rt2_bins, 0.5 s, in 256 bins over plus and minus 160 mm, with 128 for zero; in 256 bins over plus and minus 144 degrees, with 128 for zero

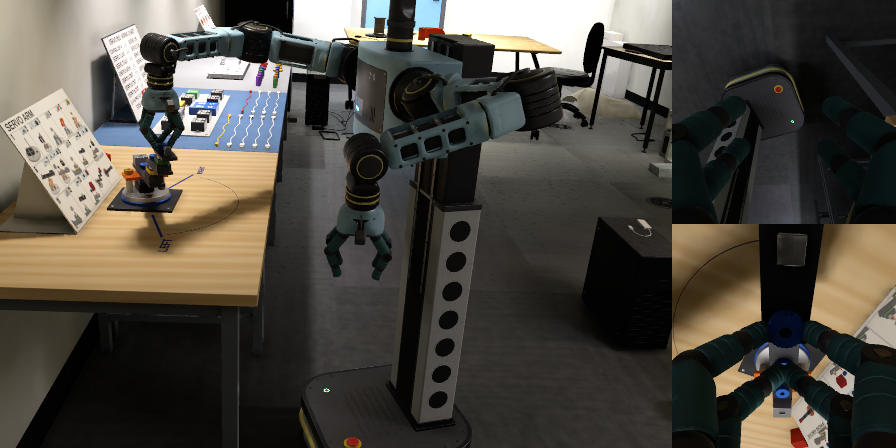R 588 -154 217, 2 -8 -100, 98 21 1, 18, tips 19 -16 130, 19 19 130, -19 5 130, -19 -5 130. L 283 440 135, -6 -16 -98, 94 -35 0, 54, tips 19 35 131, 19 -35 131, -19 -35 131, -19 35 131. Base. Camera 691 1514 674, -30 -88 -37, -95 30 6

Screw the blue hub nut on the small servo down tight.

0 124 128 128 128 128 115 250 128 128 128 128 128 128 128 128 128 128 128 128 128 128 128 128 128 128 131 128 128 128 128 128 128 128 128 128 128 128 128 128 128 128
